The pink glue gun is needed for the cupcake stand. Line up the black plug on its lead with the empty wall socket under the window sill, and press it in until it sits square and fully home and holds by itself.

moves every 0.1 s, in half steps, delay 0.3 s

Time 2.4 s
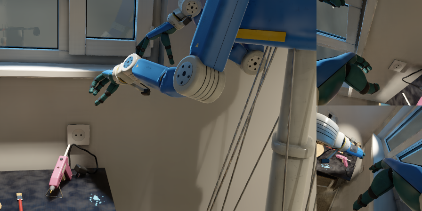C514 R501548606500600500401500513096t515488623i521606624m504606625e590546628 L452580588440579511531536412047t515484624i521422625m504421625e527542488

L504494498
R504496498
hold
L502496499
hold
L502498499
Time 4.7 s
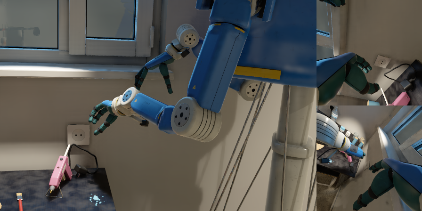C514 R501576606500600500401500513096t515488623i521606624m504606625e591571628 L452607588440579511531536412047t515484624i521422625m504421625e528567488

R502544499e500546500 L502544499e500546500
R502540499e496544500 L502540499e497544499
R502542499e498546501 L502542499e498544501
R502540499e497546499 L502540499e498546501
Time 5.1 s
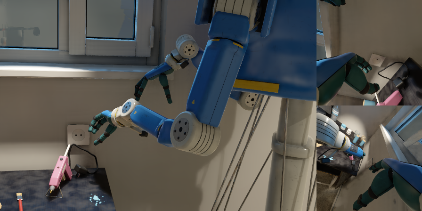C514 R501585606500600500401500513096t515488623i521606624m504606625e591580628 L452617587440579511531536412047t515484624i521422625m504421625e528576488

R502544499e500546500 L502542499e501546502
R502544499e500546500 L502542499e500546500
R502544499e500546500 L502544499e498546501
R503540501e497546499 L502542499e497546499
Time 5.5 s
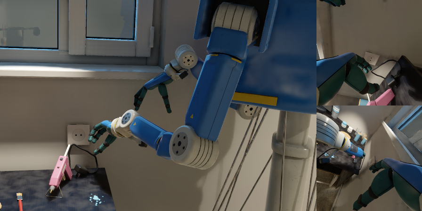C514 R501594606500600500401500513096t515488623i521606624m504606625e591589628 L452625587440579511531536412047t515484624i521422625m504421625e528585488

R503534501e493546499 L502534499e495544498
R502524499e488540499 L502524499e495538498
R502514499e491526500 L503512501e496524500
R502504499e496508500
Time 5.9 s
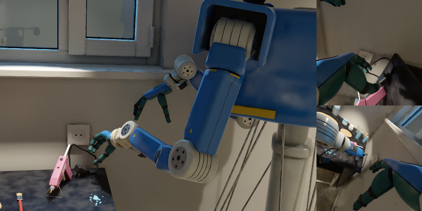C514 R501603606500600500401500513096t515488623i521606624m504606625e591598628 L452634587440579511531536412047t515484624i521422625m504421625e528595488

hold
L502498499
hold
hold
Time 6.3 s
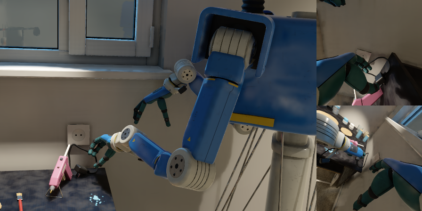C514 R501605606500600500401500513096t515488623i521606624m504606625e589604628 L452637588440579511531536412047t515484624i521422625m504421625e527600488

L487514506501504502500
L475528512504506505500
L465536516507508506500
L467536515510508507500
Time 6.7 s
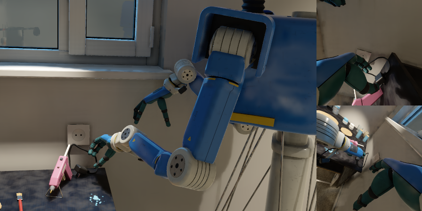C514 R501605606500600500401500513096t515488623i521606624m504606625e589603628 L452637588440579512531536412047t515484624i521422625m504421625e527600488

L469530514509506505500
L475524513
L479516512500500500500
L484512509495496498500
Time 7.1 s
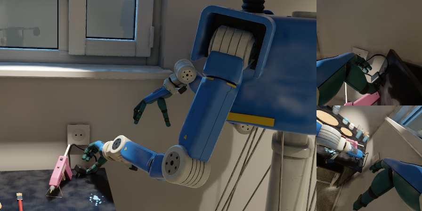C514 R501605606500600500401500513096t515488623i521606624m504606625e589603628 L445644591438576519525542413047t515484624i521422625m504421625e524600492

L491508504489492494500
L496504502484490490500
L501496502479486488500
L503494501479486488500
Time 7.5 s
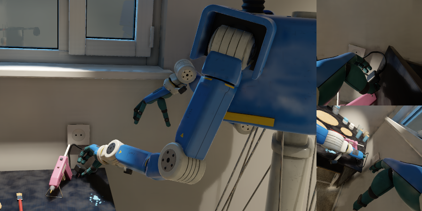C514 R501605606500600500401500513096t515488623i521606624m504606625e589603628 L441648593438577517526541412047t515484624i521422625m504421625e522600497

L503494503485490491500
hold
hold
hold
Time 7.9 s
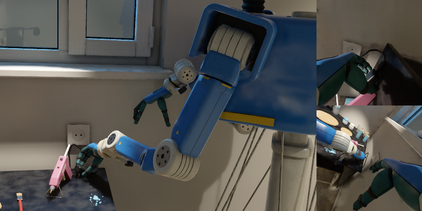C514 R501605606500600500401500513096t515488623i521606624m504606625e589603628 L441649593444583502537526411047t515484624i521422625m504421625e518599500

Lt500495500i500505500m500505500
hold
Lt500495500i500505500m500505500
Lt500496500i500505500m500505500
Lt500496500i500505500m500505500
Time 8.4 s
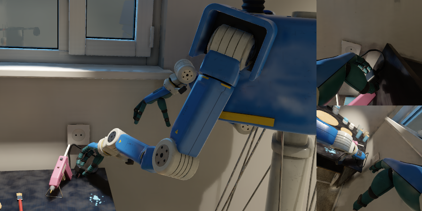C514 R501605606500600500401500513096t515488623i521606624m504606625e589603628 L441649593445583500538525411042t515482624i521425625m504424625e518599501

Lt500501500i500499500m500502500
Lt500491498i500505499m500502499
Lt501481495i500511497m500505498
Lt502474492i499516495m500508497
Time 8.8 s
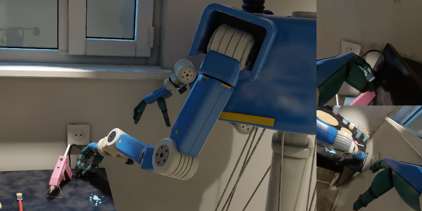C514 R501605606500600500401500513096t515488623i521606624m504606625e590603628 L441648593444583500538525411035t515479625i521429626m504429626e518599501

Lt502476493
Lt502475493i499516496m500509498
hold
hold
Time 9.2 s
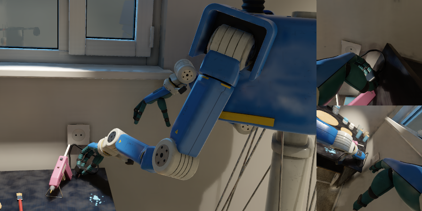C514 R501605606500600500401500513096t515488623i521606624m504606625e590603628 L441649593445583500538525411031t515476624i521430625m504429625e518599501

hold
L504488500507498497500
L504480500516494492500
L504476500525490488500
L505478502533488485500
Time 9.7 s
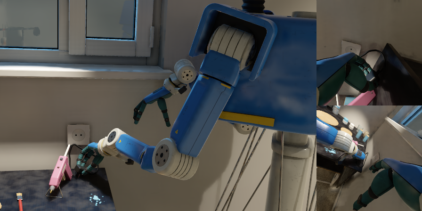C514 R501605606500600500401500513096t515488623i521606624m504606625e590603628 L441649593444583500538525411031t515477624i520430625m504430625e518599501

L503480503534486482500
L502482504535486484500
L502484504535486484500
L502484504536486483500
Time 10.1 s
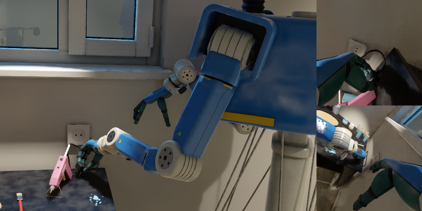C514 R501605606500600500401500513096t515488623i521606624m504606625e590603628 L442645594451586510545535418031t515477624i520430625m504430625e521600500

L502484504536486483500
L503486505535486484500
L503488505535486484500
L501488506535486484500
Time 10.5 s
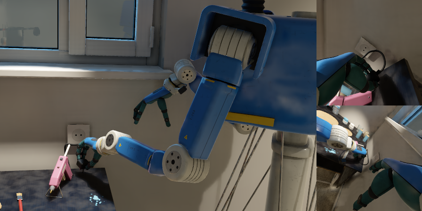C514 R501605606500600500401500513096t515488623i521606624m504606625e589603628 L443643595459588526557547433031t515477624i520430625m504430625e525601500

L500488509535486484500
L500488509534486482500
L500486509536488483500
L499488507535488484500
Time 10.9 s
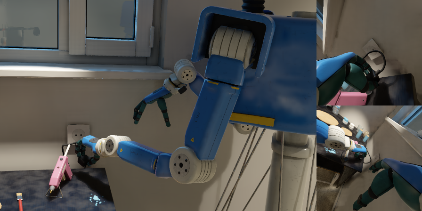C514 R501605606500600500401500513096t515488623i521606624m504606625e589603628 L443640597466583544569554451031t515477624i520430625m504430625e530603503

L499490507535486484500
L500490509534486482500
L501490511534486482500
L498488510535486484500
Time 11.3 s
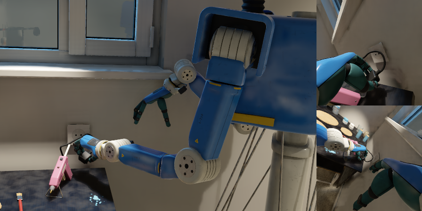C514 R501605606500600500401500513096t515488623i521606624m504606625e589603628 L443638599471574560579554471031t515477624i520430625m504430625e534603506

L498488510535486484500
L498490510535486484500
L498488510535486484500
L498488510535486484500
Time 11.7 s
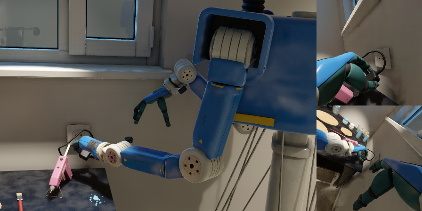C514 R501605606500600500401500513096t515488623i521606624m504606625e589603628 L442636602473562574587549491031t515477624i520430625m504430625e537604511

L496488511536486482500
L497490512534486482500
L496488511535486484500e499496522
L496488511535486484500e496496515
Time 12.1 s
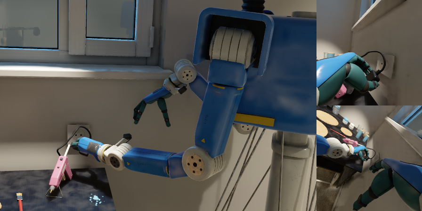C514 R501605606500600500401500513096t515488623i521606624m504606625e589603628 L441634605471546584592538510031t515477624i520430625m504430625e539604516

L495486509535486484500e491496515
L493486510536486482500e491496515
L493484510536486482500e489496514
L493484510533486485500e487498510
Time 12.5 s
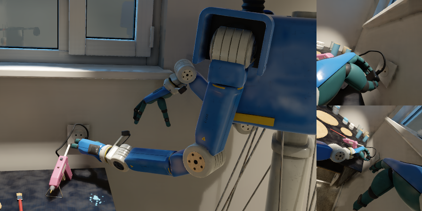C514 R501605606500600500401500513096t515488623i521606624m504606625e590603628 L440632607468528590594523526031t515477624i520430625m504430625e539603520

L493486510525490488500e489498509
L494486507518494492500e491498509
L497488503513496494500e494496505
L498492501e495498503
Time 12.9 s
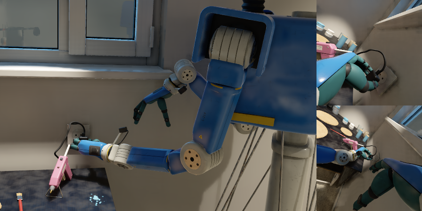C514 R501606606500600500401500513096t515488623i521606624m504606625e590603628 L438628610461511592592503539031t515477624i520430625m504430625e538602523

L499494498504498498500e496498500
hold
hold
hold
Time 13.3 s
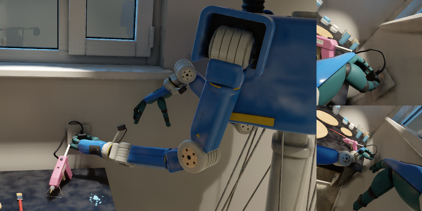C514 R501605606500600500401500513096t515488623i521606624m504606625e590603628 L437627611458504591591495542031t515477624i520430625m504430625e536602524

hold
L495494498497500503500
L488492497496500506500
L486494498e471498489
L491496500e473498488
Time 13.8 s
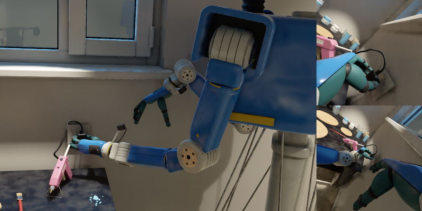C514 R501606606500600500401500513096t515488623i521606624m504606625e590603628 L437626611458503591591495542031t515477624i520430625m504430625e536602524

L495498503
L498496505
L501496506
L500496509e484496499
